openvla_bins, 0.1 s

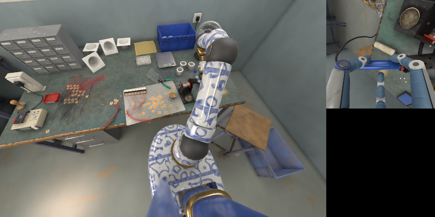R 300 -185 748, 31 78 54, 1 -57 82, 52, tips 0 -34 147, 31 17 147, -29 17 148. Base. Camera 1480, 0 -49 -87

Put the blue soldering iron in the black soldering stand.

128 128 128 128 128 128 92 128 128 128 128 128 128 129 127 128 128 128 128
